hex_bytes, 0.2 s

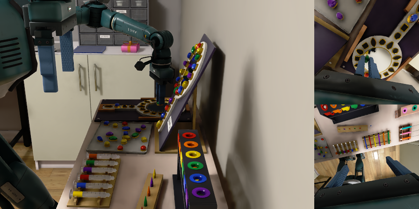R -162 169 590, 0 100 0, 1 0 -100, 110. L 15 432 1188, -1 100 -1, -34 0 94, 12. Base. Camera 1290, 0 35 94, 100 -1 0

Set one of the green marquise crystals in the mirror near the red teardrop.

80080080080080080000060D9A480F80E7EF576FFF800800800
